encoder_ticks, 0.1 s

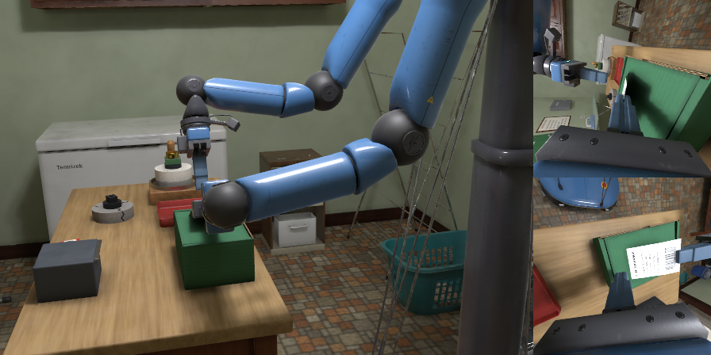R joints -9 25 75 25 -99 3, 560 -41 1001, -8 41 -91, -16 89 42, 0. L joints 13 12 68 70 -89 -9, 531 105 993, 18 -92 -34, -7 33 -94, 0. Torso joints 838. Base. Camera 457 1153 1351, -4 -96 -27, -100 4 -2
1940,2330,2896,2335,920,2084,0,2198,2190,2824,2848,1036,1945,0,838,0,0,2048

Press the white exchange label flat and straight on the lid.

1898,2328,2865,2333,966,2103,0,2205,2199,2780,2846,1041,1909,0,838,0,0,2048
